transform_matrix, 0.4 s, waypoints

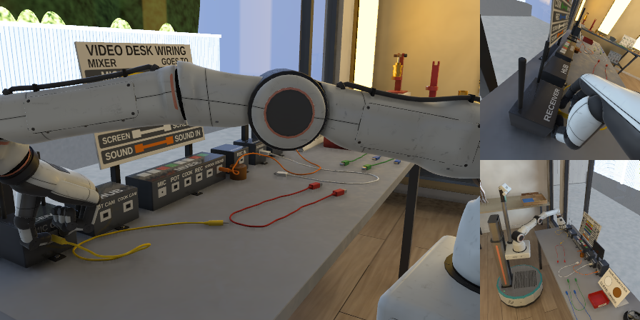R 705 400 34, 24 1 -97, 13 -99 2, 7, tips 24 47 154, 25 87 156, 9 63 96, -14 59 85, -31 58 77. Base. Camera -25 703 372, 65 -72 -25, -74 -67 0
matrix: 0.964 0.127 0.235 0.705 0.128 -0.992 0.008 0.400 0.234 0.022 -0.972 0.034; gripper: 0.007; thumb: 0.024 0.047 0.154; index: 0.025 0.087 0.156; middle: 0.009 0.063 0.096; ring: -0.014 0.059 0.085; little: -0.031 0.058 0.077
base: 0.000 0.000 0.000

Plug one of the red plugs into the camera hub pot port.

matrix: 0.963 0.127 0.236 0.698 0.129 -0.992 0.008 0.398 0.235 0.022 -0.972 0.047; gripper: 0.010; thumb: 0.025 0.045 0.154; index: 0.025 0.089 0.156; middle: 0.009 0.062 0.104; ring: -0.014 0.057 0.093; little: -0.031 0.056 0.081
